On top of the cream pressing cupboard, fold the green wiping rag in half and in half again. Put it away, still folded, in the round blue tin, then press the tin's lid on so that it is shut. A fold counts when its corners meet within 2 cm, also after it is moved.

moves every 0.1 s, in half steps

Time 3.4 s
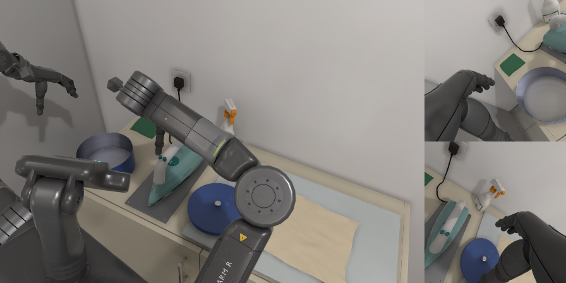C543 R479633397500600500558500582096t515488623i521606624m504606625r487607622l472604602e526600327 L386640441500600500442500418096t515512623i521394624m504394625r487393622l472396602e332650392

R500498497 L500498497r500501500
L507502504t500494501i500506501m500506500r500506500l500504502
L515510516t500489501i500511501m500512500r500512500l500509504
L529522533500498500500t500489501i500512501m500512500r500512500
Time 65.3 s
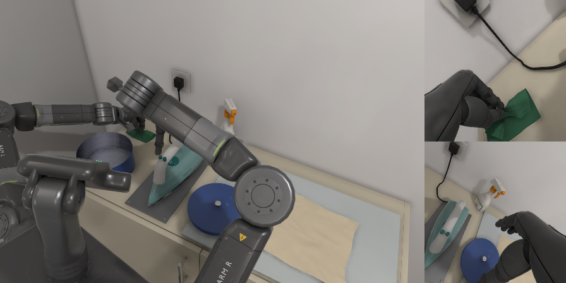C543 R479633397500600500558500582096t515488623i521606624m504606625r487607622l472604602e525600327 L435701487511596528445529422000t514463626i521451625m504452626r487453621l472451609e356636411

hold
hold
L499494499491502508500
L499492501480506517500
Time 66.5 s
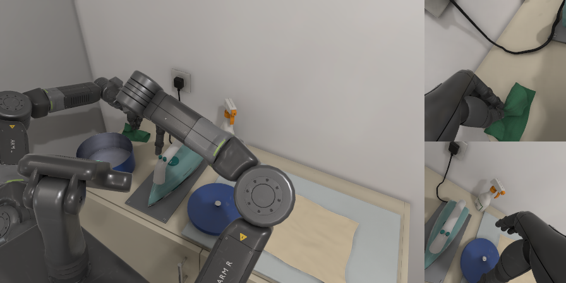C543 R479633397500600500558500582096t515488623i521606624m504606625r487607622l472604602e525600327 L429700487491600498426492433000t514463626i521451625m504452626r487453621l472451609e367632415

L489512494509504486500
hold
hold
hold
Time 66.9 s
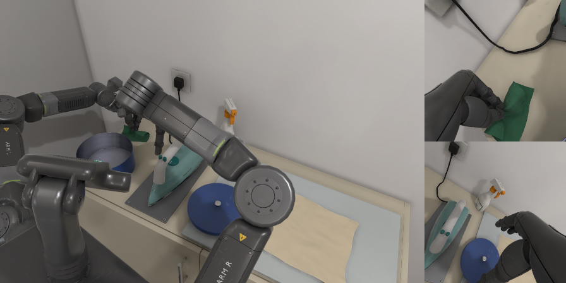C543 R479633397500600500558500582096t515488623i521606624m504606625r487607622l472604602e525600327 L429702487496600502425498434000t514463626i521451625m504452626r487453621l472451609e362635413

hold
hold
L508490500494496508500
L520482503488494520500
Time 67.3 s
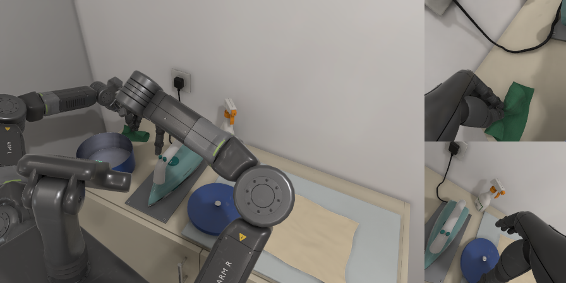C543 R479633397500600500558500582096t515488623i521606624m504606625r487607622l472604602e525600327 L429701487493600499426495433000t514463626i521451625m504452626r487453621l472451609e363634414

L534476509484492527500
L538480511484492527500
L541484513488492522500
L541490513490492518500
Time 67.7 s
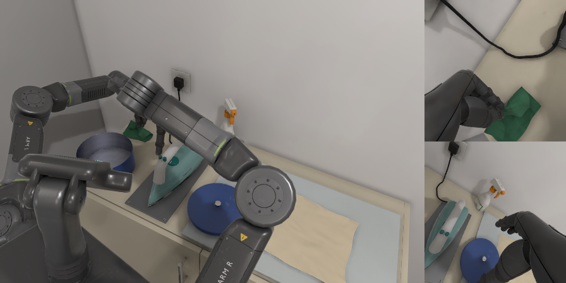C543 R480633397500600500558500582096t515488623i521606624m504606625r487607622l472604602e525600327 L436698489477597489432476430000t514462626i521451625m504452626r487453621l472451609e380630418

L538492513493494515500
L534492512494496511500
L523494506496498507500
hold
